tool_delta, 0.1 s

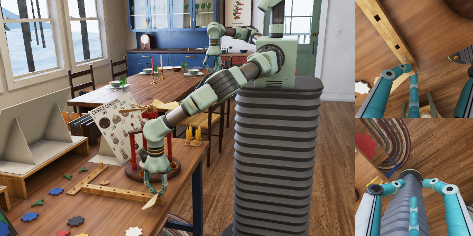R 215 316 1969, 0 100 0, 99 0 13, 44, tips 0 -30 146, 26 15 147, -26 15 147. L -90 615 1068, 1 100 4, 32 -4 95, 80, tips 0 119 121, 12 -6 148, -11 -6 148. Base. Camera 672, -1 30 95, 100 3 0

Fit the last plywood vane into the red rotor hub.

R500500500500500500501t500499500i500500499m500500500 L500500490500500500485t500500501i488501495m512501495 B500500500
